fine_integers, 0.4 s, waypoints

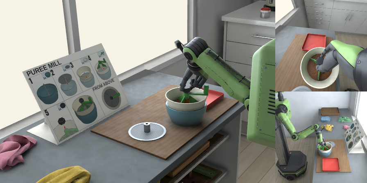R 582 -416 150, 47 13 -87, -19 -95 -25, 19, tips 15 23 124, 15 71 126, 7 43 74, -10 40 66. Base. Camera -189 808 764, 59 -70 -40, -78 -62 -5
58215,-41560,14960,-28401,3597,-6857,1874,1507,2336,12448,1474,7118,12580,653,4301,7370,-1000,4037,6583,0,0,0

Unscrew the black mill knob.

58268,-41580,14754,-28723,2814,-4924,89,1624,3735,12162,1678,5376,12177,653,4302,7071,-1000,4037,6282,-3,0,-1
